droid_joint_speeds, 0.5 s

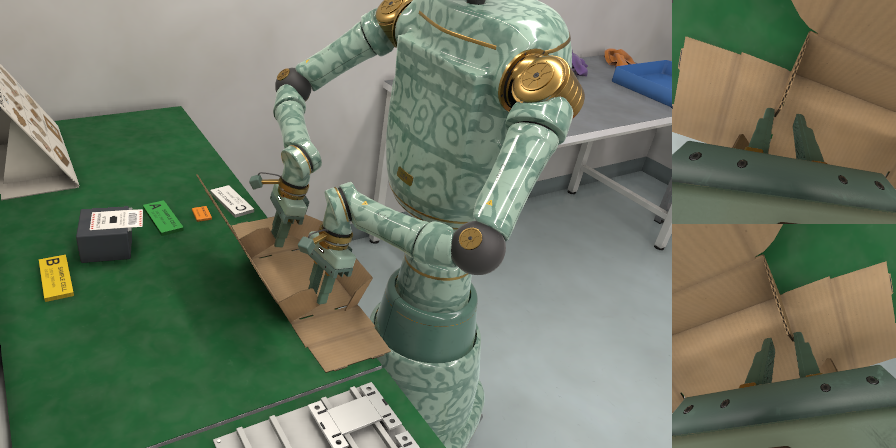R joints 51 30 -86 103 66 -96 112, 403 -117 57, 24 -4 -97, -12 -99 1, 26. L joints 46 27 -78 101 64 -102 110, 405 103 56, 24 5 -97, 11 -99 -2, 26. Torso joints 429. Base. Camera 895 988 880, -43 -73 -54, -88 46 7

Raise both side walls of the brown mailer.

[0.13, 0.45, 0.01, 0.32, 0.10, 0.32, -1.27, 0.67, 0.11, 0.46, 0.01, 0.36, 0.13, 0.30, -1.22, 0.67, 0.000, 0.000, 0.000, 0.000]
